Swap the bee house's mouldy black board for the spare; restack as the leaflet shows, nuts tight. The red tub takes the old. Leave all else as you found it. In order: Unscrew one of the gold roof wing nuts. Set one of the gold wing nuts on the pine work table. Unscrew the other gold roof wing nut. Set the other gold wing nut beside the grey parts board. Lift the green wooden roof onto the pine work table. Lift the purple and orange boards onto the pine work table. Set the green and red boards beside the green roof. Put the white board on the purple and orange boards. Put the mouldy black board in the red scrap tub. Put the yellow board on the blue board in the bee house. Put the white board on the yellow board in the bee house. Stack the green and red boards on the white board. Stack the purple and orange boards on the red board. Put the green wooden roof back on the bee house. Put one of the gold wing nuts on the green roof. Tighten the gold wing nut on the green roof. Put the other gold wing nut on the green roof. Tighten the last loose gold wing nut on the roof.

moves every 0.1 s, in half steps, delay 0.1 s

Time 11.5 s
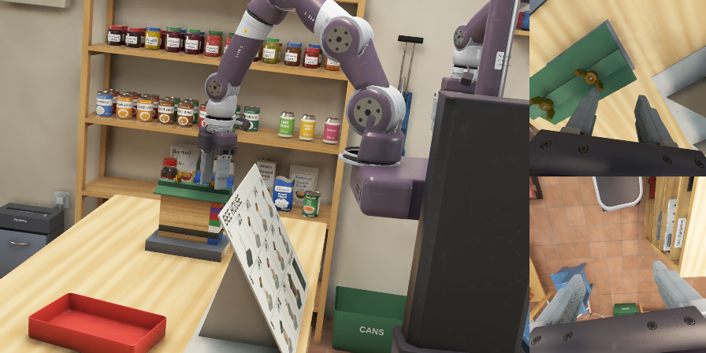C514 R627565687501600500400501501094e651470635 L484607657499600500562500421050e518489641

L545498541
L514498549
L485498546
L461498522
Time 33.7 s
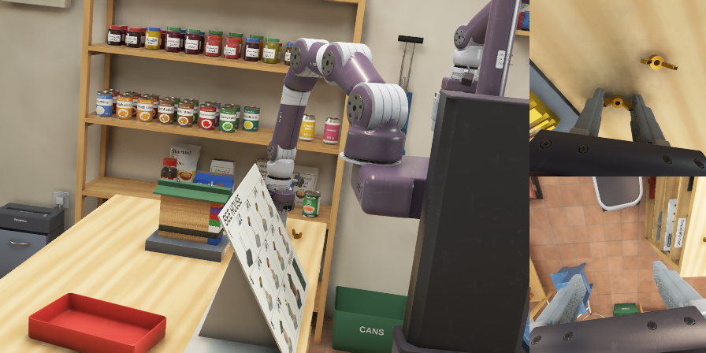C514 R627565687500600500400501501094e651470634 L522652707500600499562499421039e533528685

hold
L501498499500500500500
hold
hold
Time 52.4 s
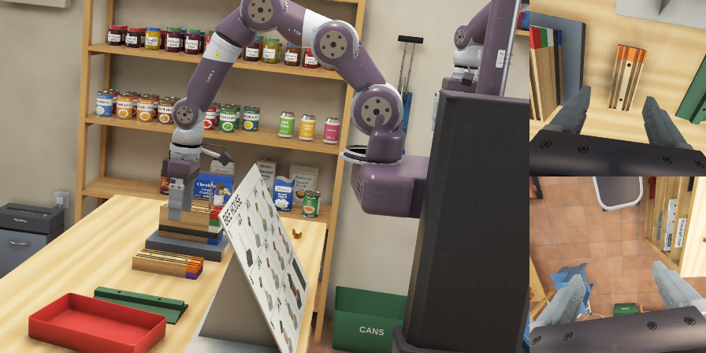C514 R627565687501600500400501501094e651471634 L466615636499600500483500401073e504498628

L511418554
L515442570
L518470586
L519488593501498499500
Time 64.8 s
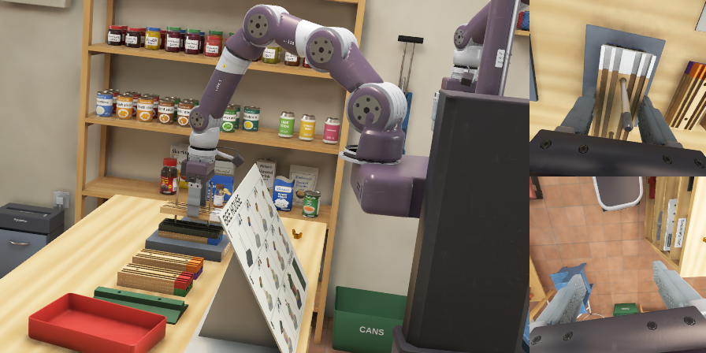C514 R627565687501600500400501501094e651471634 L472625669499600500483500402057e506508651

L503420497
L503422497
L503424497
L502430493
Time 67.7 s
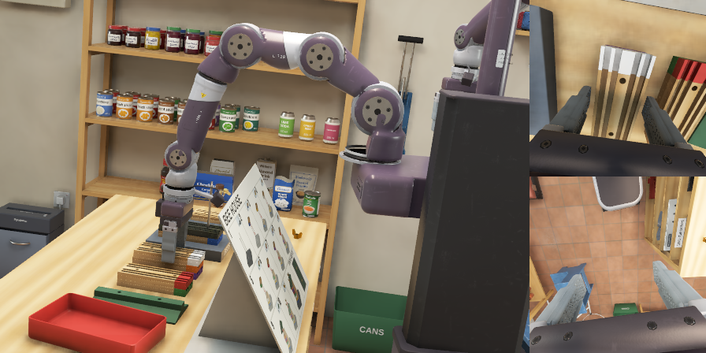C514 R627565687501600500400501501094e651471634 L464644630500600500483500401072e493521626

hold
hold
L503494500
L503478500
L503458500
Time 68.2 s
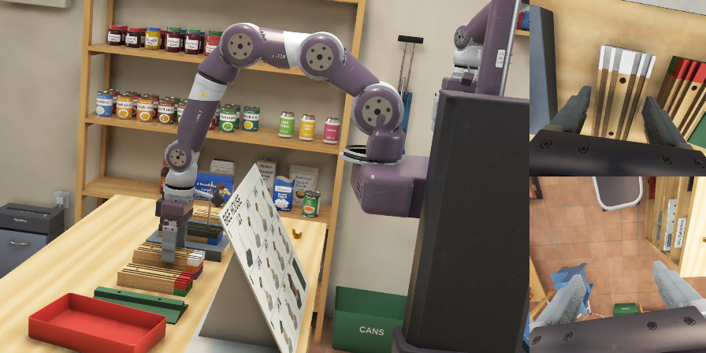C514 R627565687501600500400501501094e651471634 L464642630499600500483500401072e493520626

L503432500
L504408504
L508392517
L510388532
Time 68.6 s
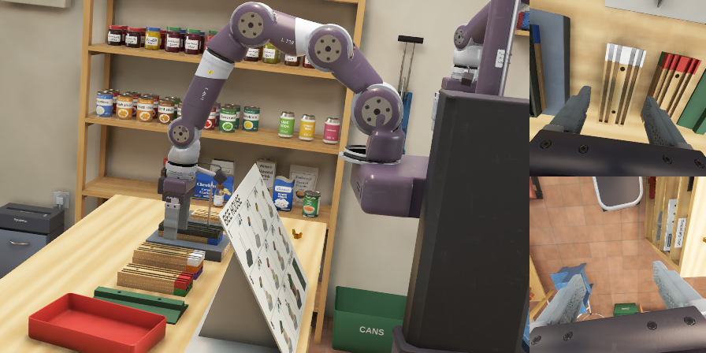C514 R627565687501600500400501501094e651471634 L465625631499600500483500401072e500506626

L509396540
L512410546
L514430557
L516448572
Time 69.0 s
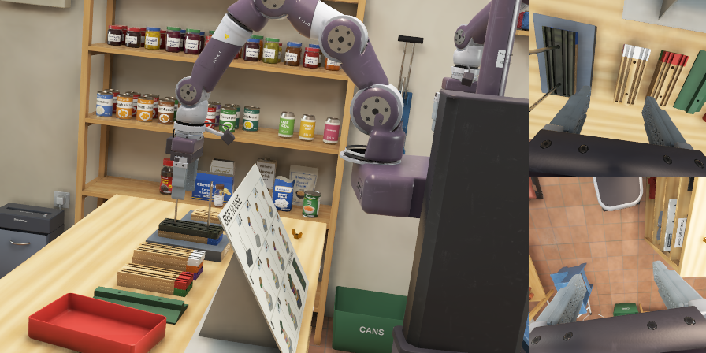C514 R627565687501600500400501501094e651471634 L467606641499600500483500402072e509493631

L518472586
L519488593
L519498590
L519504580
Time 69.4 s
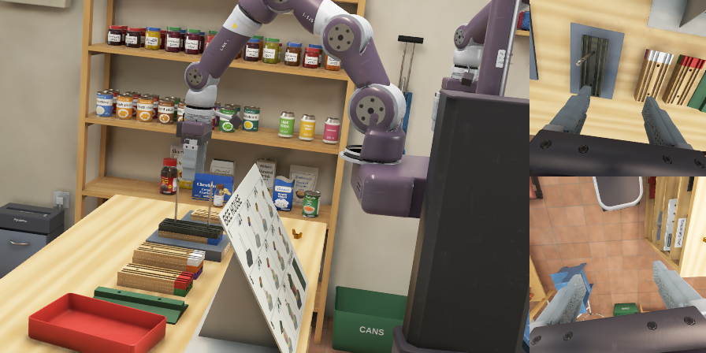C514 R627565687501600500400501501094e651471634 L470603659499600499483499402072e513492640

L517514563
L512522546
L506530524
L502530509
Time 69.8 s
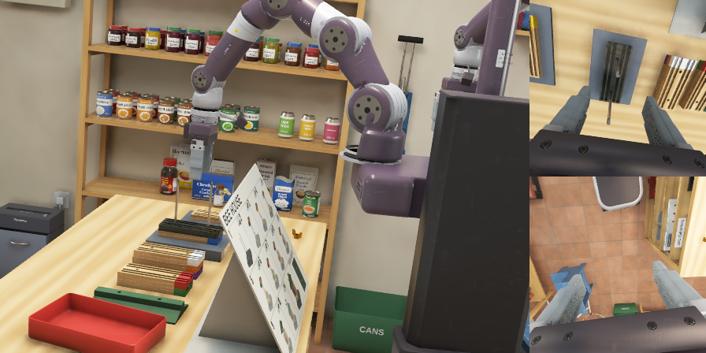C514 R627565687500600500400500501094e651471634 L472607669500600499483499402072e513496647

L503518500
hold
hold
L503518497
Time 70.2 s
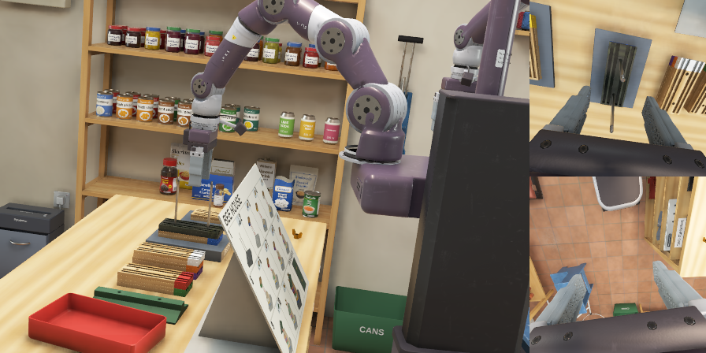C514 R627565687501600500400501501094e651471634 L473610670500600500483500402072e512498647

L501544499
L501568499
L500580500
L501578499
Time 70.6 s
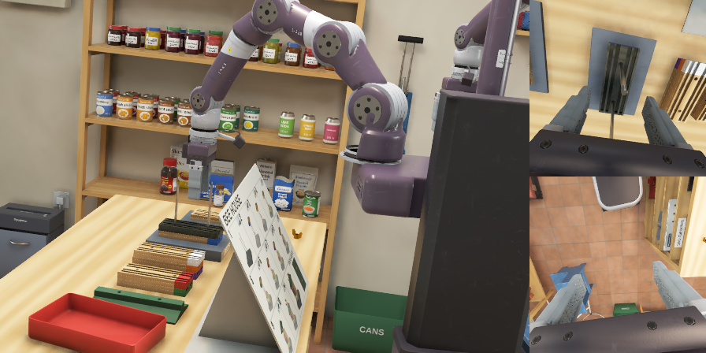C514 R627565687500600500400500501094e651471634 L472623670500600499483499401072e507507650

L501566499
L503558497
L504554499
L501542499
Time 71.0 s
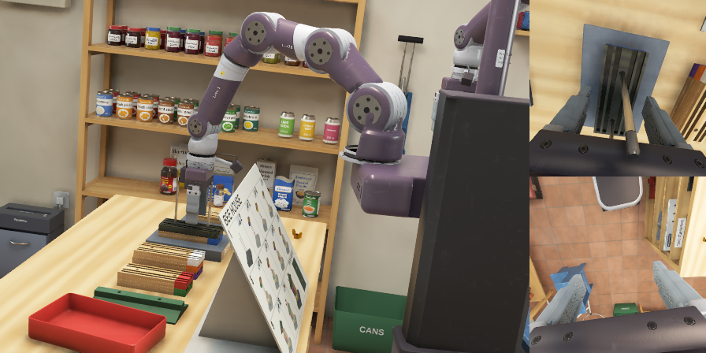C514 R627565687500600500400500501094e651471634 L473636669500600499483499401072e503517652

L500528500
L501514499
hold
hold
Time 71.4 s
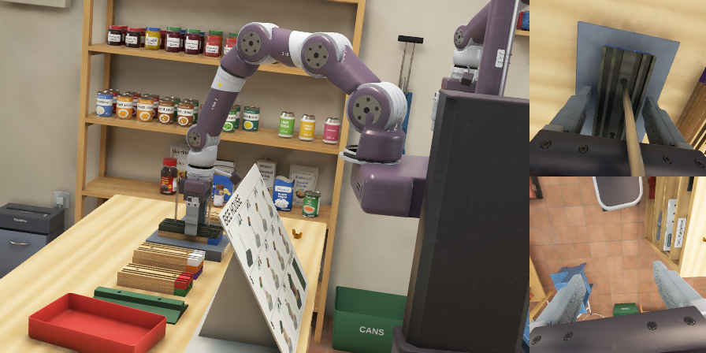C514 R627565687501600500400501501094e651471634 L473640670500600500483499401072e502521653

hold
L502496496501500499474
hold
hold
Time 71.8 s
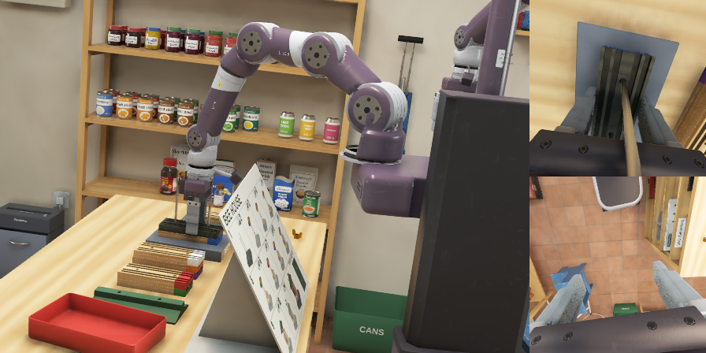C514 R627565687500600500400500501094e651471634 L473640669500600500483500402058e502521653

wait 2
L501494499
L501478499
L501458499
L503438497
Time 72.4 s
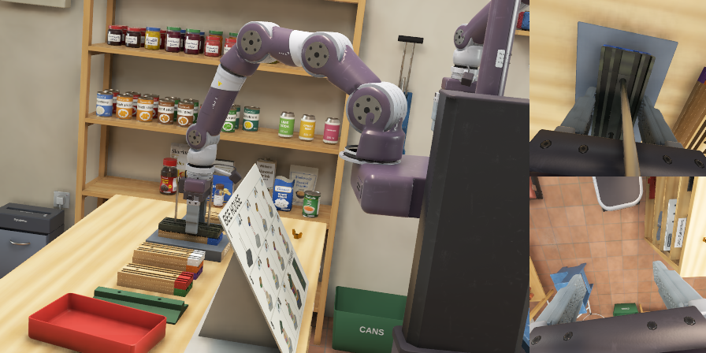C514 R627565687501600500400501501094e651471634 L473638669500600500483500402057e503517652

L503426497
L503420497
L503420497
L503420497
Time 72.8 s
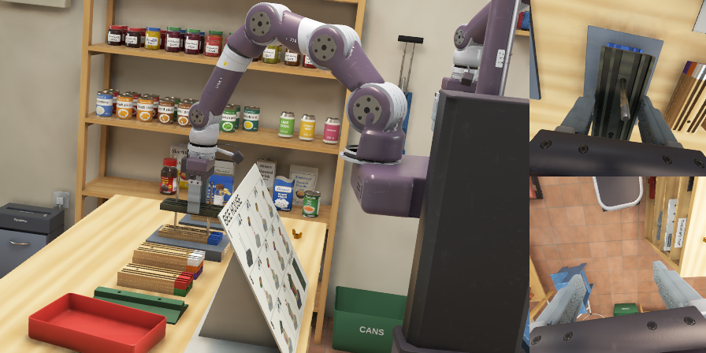C514 R627565687501600500400501501094e651471634 L472623669500600501483500402057e508505649

L503422497
L502424496
L502428493
L501442480
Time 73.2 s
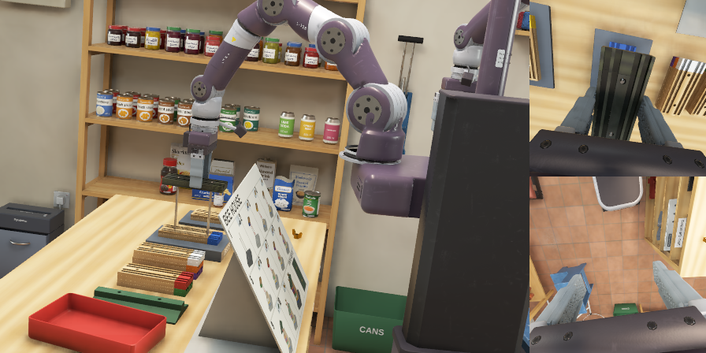C514 R627565687501600500400501501094e651471634 L472607669500600501483501401057e513495646

L498458464
L494478446
L491494427
L488504403
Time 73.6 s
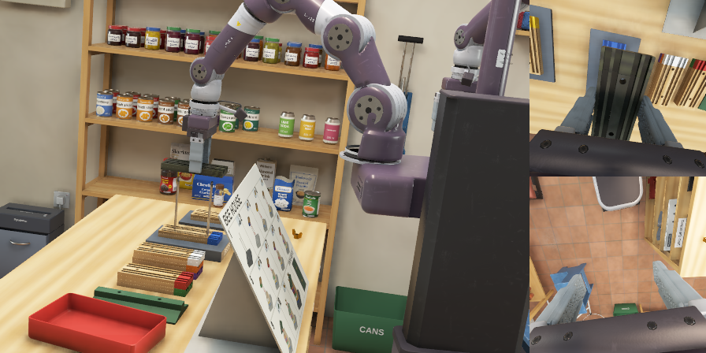C514 R627565687501600500400501501094e651471634 L471600661500600501483501402057e514491639

L486510386
L485518376499502501500
L484524375499504501500
L484528375499506501500
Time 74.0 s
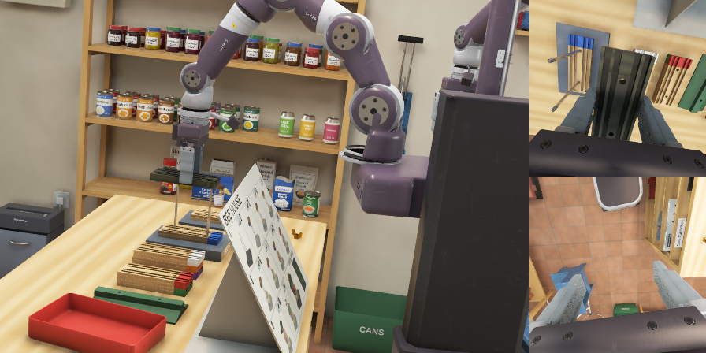C514 R627565687500600500400500501094e651471634 L468604638500600501482501402057e510492626

L485530376497506500500
L484530377497506500500
L484530377497506503500
L485530376497506503500
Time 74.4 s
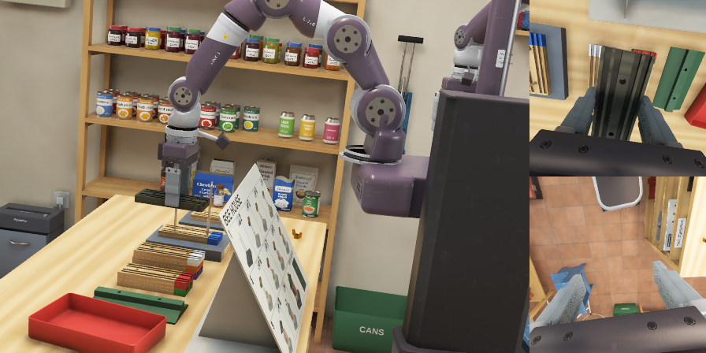C514 R627565687500600500400500501094e651471634 L464610613501600502477502403057e505497612

L485530376497506500500
L484530377497506500500
L484532377499506501500
L484532377499506501500
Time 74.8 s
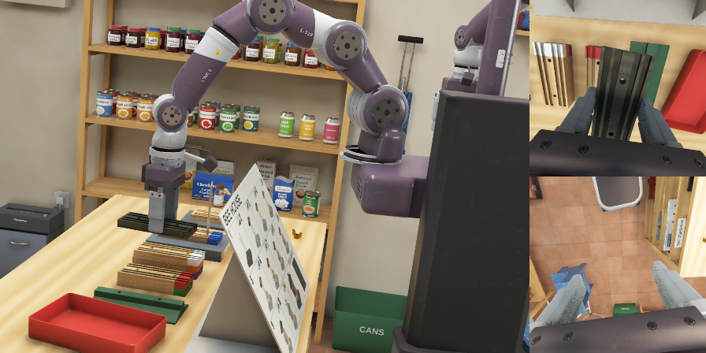C514 R627565687500600500400500501094e651471634 L460617587501600501473502404057e502506597

L484530377497506503500
L485528385496506501500
L486526394496506501500
L489526416
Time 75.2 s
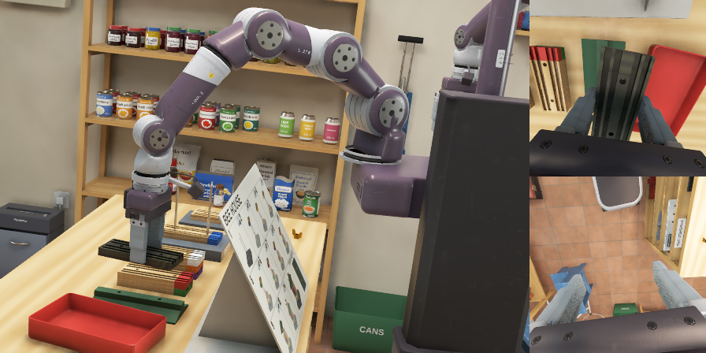C514 R627565686500600500400500501094e651471634 L456623563501600501469501405057e500517583

L493528439499502501500
L495530464499502501500
L498530483
L499518496
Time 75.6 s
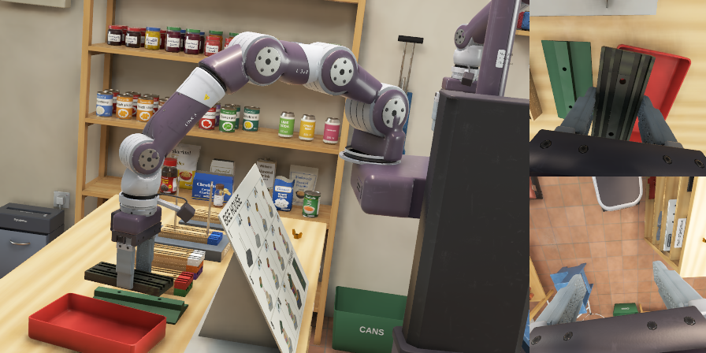C514 R627565686500600500400500501094e651471634 L455630551500600501467501405057e499526577

hold
hold
hold
hold
hold
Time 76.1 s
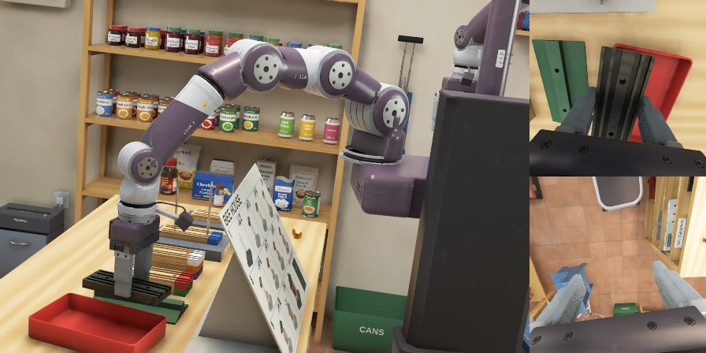C514 R627565686501600500400501501094e651471634 L454632551500600500467500405057e499527577

L501498504
hold
hold
hold
L492500485
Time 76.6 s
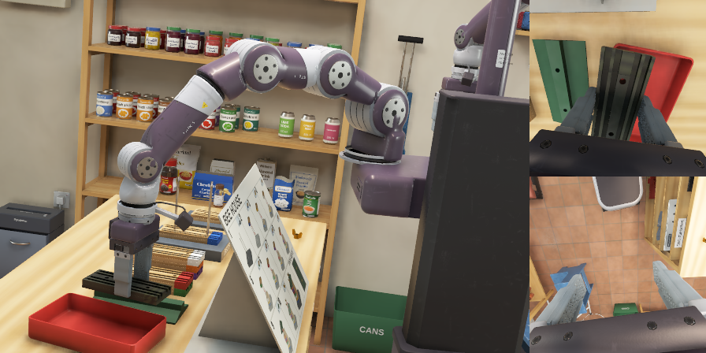C514 R627565686501600500400501501094e651471634 L454632551500600500467500405057e499527578

L480504469500498500500
L472510460
L472516460499498501500
L480530472
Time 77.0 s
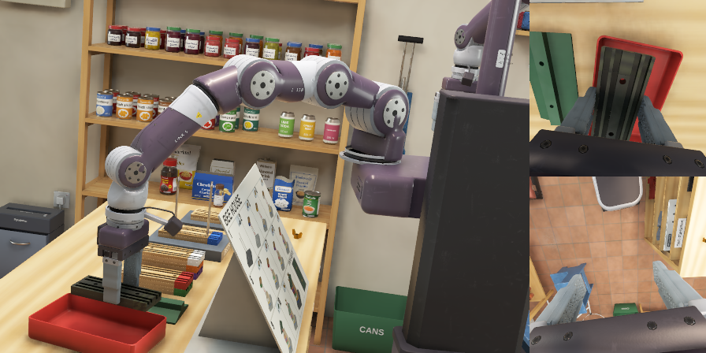C514 R627565686500600500400500501094e651471634 L449634544501600501468501405057e498538574

L489544485497498503500
L497558494
L500562500
L501550501
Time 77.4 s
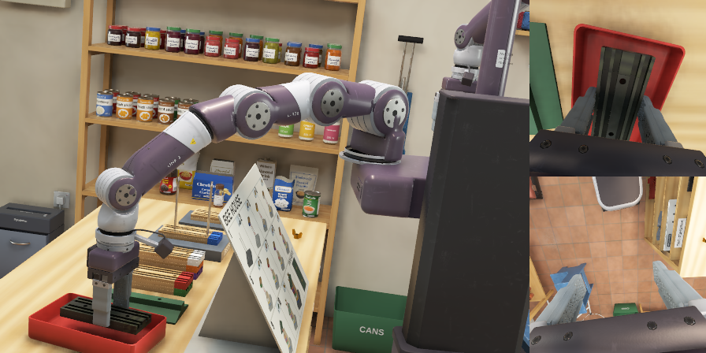C514 R627565686500600500400500501094e651471634 L447645542500600500469500405057e498552574

L501532501
L501514501
L503504503500500500500
hold
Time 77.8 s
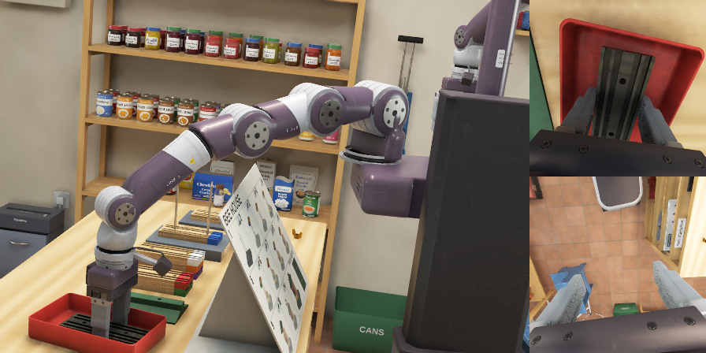C514 R627565686500600500400500501094e651471634 L447650542500600500469500405057e498557574

hold
L501496501500500500515
hold
hold
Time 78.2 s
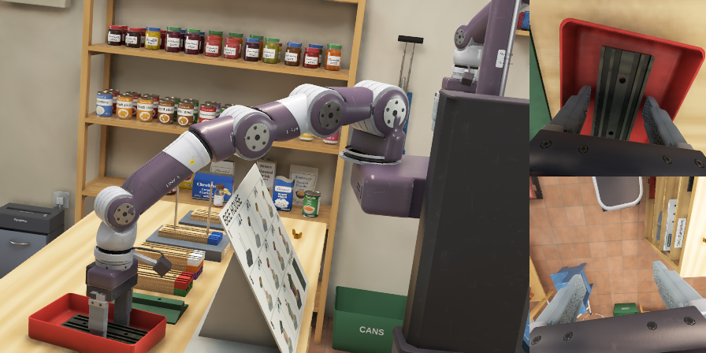C514 R627565686501600500400501501094e651471634 L447650542500600500469500405072e498558574

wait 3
L504494502
L504476502
L503454503
L503434506
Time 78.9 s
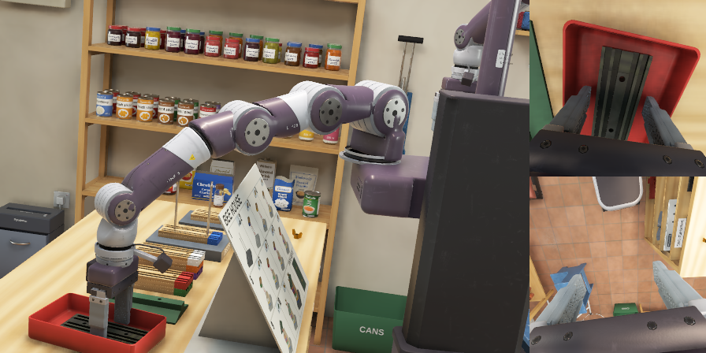C514 R627565686501600500400501501094e651471634 L447646542500600500469500405072e498552574

L504426513
L510432532
L514444555500498500500
L517454582501496499500
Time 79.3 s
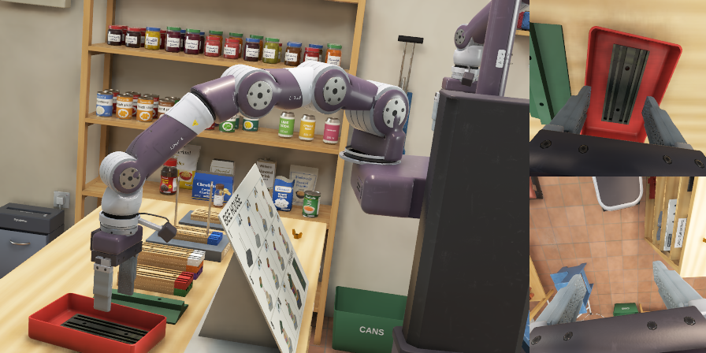C514 R627565686501600500400501501094e651471634 L449633547499600499470499405072e498534577

L522460602501496499500
Re500502500 L525462617501496499500e497414559
L527460626501496499500
L527458629501496499500
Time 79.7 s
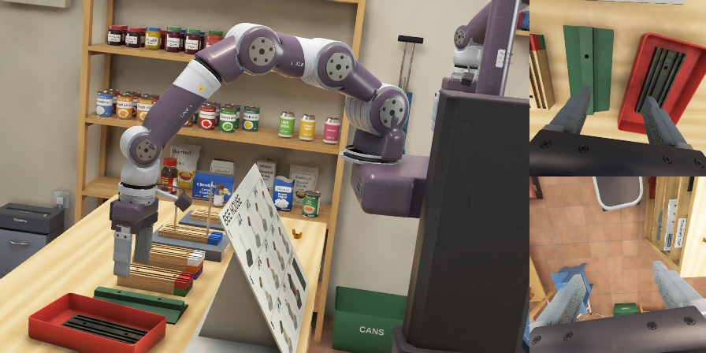C514 R627565687501600500400501501094e651471634 L453625570499600499473499404072e498516589

L527460629501494499500
L527460629
L527460629501496499500
L527458629501494499500
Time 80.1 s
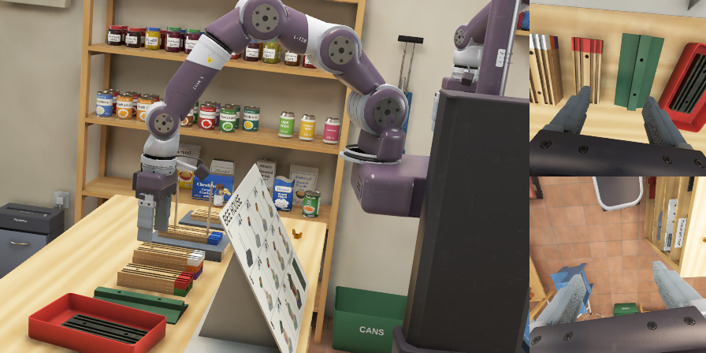C514 R627565687501600500400501501094e651471634 L458616596499600499476499403072e501503605

L527458629
L527458629504496499500
L527460629504496499500
L527464629501494499500
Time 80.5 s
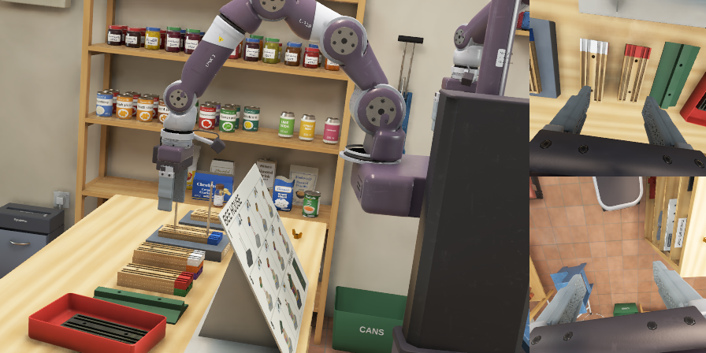C514 R627565687501600500400501501094e651471634 L464608622499600499479499402072e506494620

L526470630501496499500
L526476630
L526482633503498500500
L524488634
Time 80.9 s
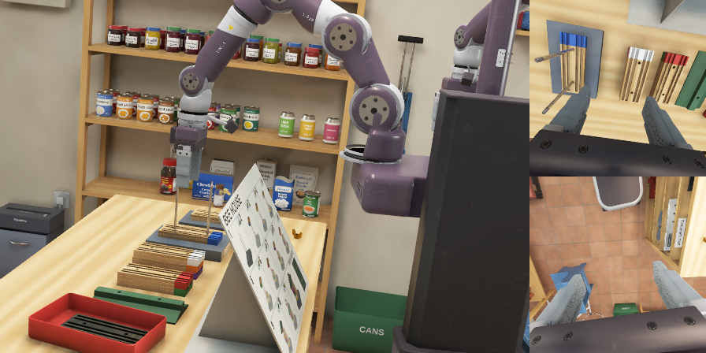C514 R627565687501600500400501501094e651471634 L469603649499600499482499402072e512492635

L524494634
L524496634
L526500633
L527508632
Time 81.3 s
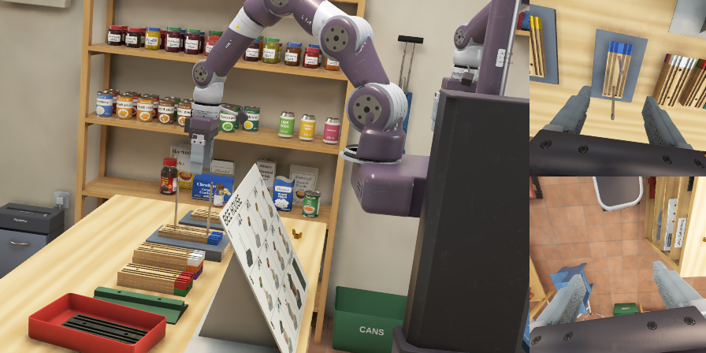C514 R627565687501600500400501501094e651471634 L474603677500600498482498402072e515495650

L527520629
L529544622
L531564612
L534578604
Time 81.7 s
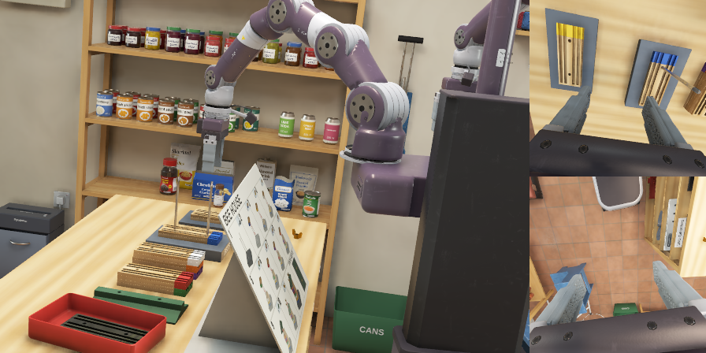C514 R627565687500600500400501501094e651471634 L480611702500600498482498402072e517507665

L535582598
L532580589
L530572578
L524554559
